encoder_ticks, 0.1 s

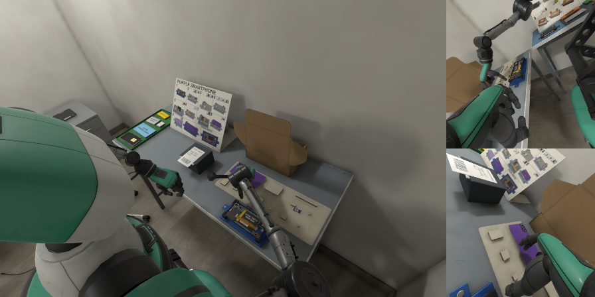R joints 58 21 -72 95 36 -62 34, 492 74 42, 1 1 -100, 79 61 1, 84, tips 15 -2 124, 24 99 126, 7 96 125, -10 40 66, -21 39 60. L joints 28 110 -63 141 128 -15 -70, 272 233 72, 6 -12 -99, -48 87 -13, 8, tips 17 -31 106, 18 -63 107, 6 -44 74, -10 -40 66, -21 -39 60. Torso joints 270. Base. Camera 124 -321 760, 45 58 -67, 70 -70 -14
2707,2283,1226,3130,2454,1339,2432,84,15,-2,124,24,99,126,7,96,125,-10,40,66,-21,39,60,2371,3299,1327,3649,3506,1877,1249,8,17,-31,106,18,-63,107,6,-44,74,-10,-40,66,-21,-39,60,270,0,0,2048

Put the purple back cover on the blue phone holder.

2715,2224,1224,3066,2386,1302,2539,85,15,-2,124,24,99,125,7,96,125,-10,40,65,-21,39,59,2373,3300,1326,3649,3508,1876,1247,8,17,-30,106,17,-64,108,6,-44,74,-10,-40,66,-21,-39,59,269,0,0,2048
